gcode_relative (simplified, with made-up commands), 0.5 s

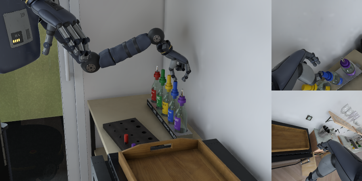R 451 -260 566, 0 0 -100, 100 0 0, 96, tips 15 -12 123, 21 106 124, 4 106 125, -13 107 122, -28 104 102. L 551 517 254, 1 0 -100, -86 -50 -1, 24, tips 17 -29 122, 24 -68 125, 6 -69 126, -10 -41 66, -21 -39 60. Base. Camera 939 -1048 819, -33 87 -36, 93 36 0

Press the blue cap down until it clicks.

T1 G91 G1 X5.3 Y4.8 Z0.8 A-0.2 B0.2 C0.0 S96.0
T2 G91 G1 X3.6 Y-1.8 Z15.2 A0.0 B0.0 C0.0 S33.9
T2 M100 (thumb) -1.7 4.1 1.6
